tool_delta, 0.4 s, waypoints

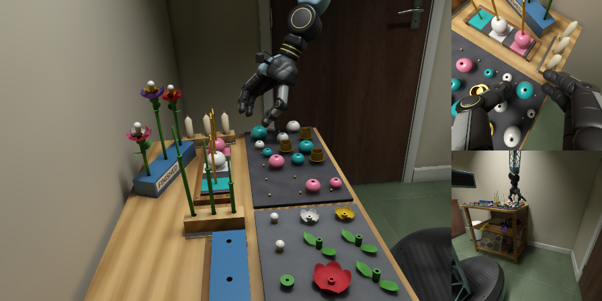R 61 362 917, -52 82 -23, -48 -6 87, 60, tips 0 -42 176, 30 40 177, 0 41 178, -30 124 157. Base. Camera 1252, -4 46 89, 100 10 0

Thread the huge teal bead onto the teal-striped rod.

R489499511500500502501t500500500i500500500m500500500r500500500 B500500500
